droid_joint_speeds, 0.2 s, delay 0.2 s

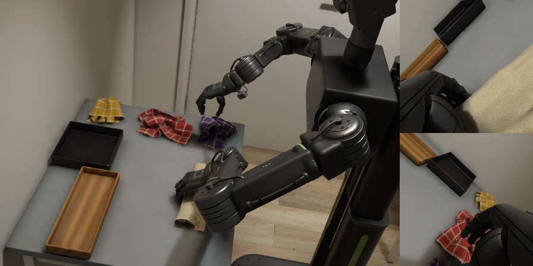R joints 29 65 -54 142 25 -81 70, 390 -204 152, 0 0 -100, 100 0 0, 36, tips 12 15 104, 18 64 105, 3 64 105, -11 64 102, -23 66 92. L joints 62 29 -112 115 12 -78 106, 396 39 16, 1 -2 -100, -100 6 -1, 53, tips 12 -6 104, 18 -72 105, 3 -72 105, -10 -72 102, -23 -75 92. Torso joints 764. Base. Camera 336 1093 1111, 5 -78 -63, -98 -15 11

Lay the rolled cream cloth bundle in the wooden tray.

[0.00, 0.00, 0.00, 0.00, 0.00, 0.00, 0.00, 0.55, 0.000, 0.000, 0.000, 0.000, 0.000, 0.000, 0.000, 0.000, 0.000, 0.000, 0.000, 0.000, 0.000, 0.000, 0.000, 0.00, 0.00, 0.00, 0.00, -0.01, 0.00, 0.00, 0.38, 0.000, -0.015, 0.000, 0.003, 0.012, 0.000, 0.000, 0.005, 0.000, 0.000, 0.027, 0.000, 0.000, 0.027, 0.000, 0.000, 0.000, 0.000, 0.00]
